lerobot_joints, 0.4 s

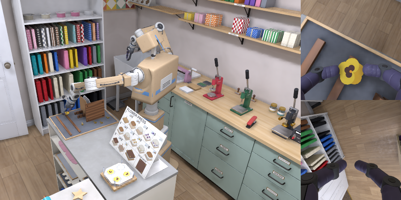R joints 147 22 -116 113 -71 21 36, 422 -204 1192, 42 -7 -91, -69 62 -37, 12, tips 0 -15 146, 0 14 146. L joints 91 59 -117 77 -39 -8 -151, 520 503 892, 47 7 -88, 16 -99 0, 33, tips 0 25 130, 0 -24 130. Torso joints 548. Base. Camera -974 1713 2031, 44 -76 -48, -85 -53 5
{"right_j1.pos": 146.7, "right_j2.pos": 21.6, "right_j3.pos": -115.5, "right_j4.pos": 112.7, "right_j5.pos": -71.3, "right_j6.pos": 21.3, "right_j7.pos": 36.1, "right_grip.pos": 9, "right_thumb_x.pos": 0.0, "right_thumb_y.pos": -14.9, "right_thumb_z.pos": 145.9, "right_index_x.pos": 0.0, "right_index_y.pos": 13.7, "right_index_z.pos": 146.1, "left_j1.pos": 91.0, "left_j2.pos": 58.5, "left_j3.pos": -116.9, "left_j4.pos": 77.4, "left_j5.pos": -39.1, "left_j6.pos": -8.0, "left_j7.pos": -151.3, "left_grip.pos": 26, "left_thumb_x.pos": 0.0, "left_thumb_y.pos": 25.1, "left_thumb_z.pos": 129.6, "left_index_x.pos": 0.0, "left_index_y.pos": -24.2, "left_index_z.pos": 130.5, "t1.pos": 547.5, "forward.pos": 0.0, "left.pos": 0.0, "turn_left.pos": 0.0}

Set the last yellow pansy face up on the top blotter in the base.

{"right_j1.pos": 146.7, "right_j2.pos": 21.7, "right_j3.pos": -115.5, "right_j4.pos": 112.7, "right_j5.pos": -71.3, "right_j6.pos": 21.2, "right_j7.pos": 36.1, "right_grip.pos": 10, "right_thumb_x.pos": 0.0, "right_thumb_y.pos": -14.6, "right_thumb_z.pos": 145.6, "right_index_x.pos": 0.0, "right_index_y.pos": 14.2, "right_index_z.pos": 146.0, "left_j1.pos": 100.4, "left_j2.pos": 49.4, "left_j3.pos": -111.4, "left_j4.pos": 81.5, "left_j5.pos": -57.8, "left_j6.pos": -12.5, "left_j7.pos": -134.0, "left_grip.pos": 14, "left_thumb_x.pos": 0.0, "left_thumb_y.pos": 22.9, "left_thumb_z.pos": 128.8, "left_index_x.pos": 0.0, "left_index_y.pos": -21.8, "left_index_z.pos": 129.7, "t1.pos": 547.6, "forward.pos": 0.0, "left.pos": 0.0, "turn_left.pos": 0.0}
